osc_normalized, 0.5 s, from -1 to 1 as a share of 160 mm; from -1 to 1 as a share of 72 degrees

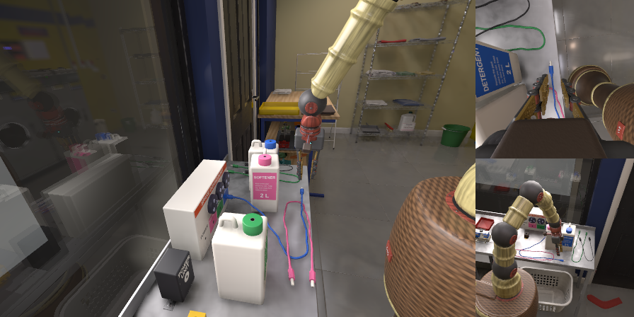R 464 -184 115, 1 -19 -98, -99 -10 1, 28. Camera 383 574 539, 39 -81 -44, -91 -41 -5

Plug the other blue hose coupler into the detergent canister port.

[0.027, -0.011, -0.373, 0.001, -0.005, -0.026, 0.57]
